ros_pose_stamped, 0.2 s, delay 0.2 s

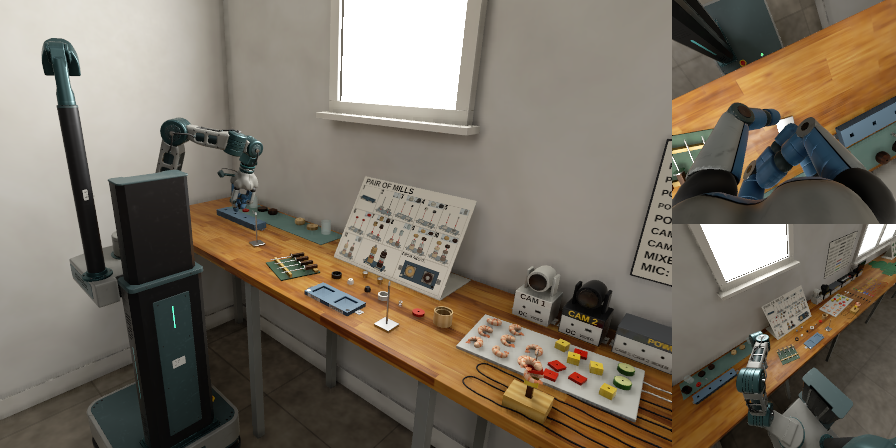R -12 -406 1044, 24 10 -96, 38 -93 0, 21, tips 0 -20 158, -23 0 98, 0 20 158, 14 0 132. Base. Camera -1471 504 1558, 66 -67 -33, -71 -71 2
pose: {position: {x: -0.0123, y: -0.4065, z: 1.0440}, orientation: {x: -0.973, y: -0.190, z: -0.131, w: 0.027}}
gripper: {position: 0.0215}
thumb: {thumb_x: 0.0000, thumb_y: -0.0200, thumb_z: 0.1575}
index: {index_x: -0.0227, index_y: 0.0000, index_z: 0.0976}
middle: {middle_x: 0.0000, middle_y: 0.0205, middle_z: 0.1578}
ring: {ring_x: 0.0136, ring_y: 0.0000, ring_z: 0.1319}
base: {forward: 0.0000, left: 0.0000, turn_left: 0.000}

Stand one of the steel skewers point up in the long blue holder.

pose: {position: {x: -0.0667, y: -0.4276, z: 1.0164}, orientation: {x: -0.984, y: 0.072, z: -0.160, w: -0.011}}
gripper: {position: 0.0218}
thumb: {thumb_x: 0.0000, thumb_y: -0.0203, thumb_z: 0.1574}
index: {index_x: -0.0233, index_y: 0.0000, index_z: 0.0988}
middle: {middle_x: 0.0000, middle_y: 0.0204, middle_z: 0.1577}
ring: {ring_x: 0.0165, ring_y: 0.0000, ring_z: 0.1295}
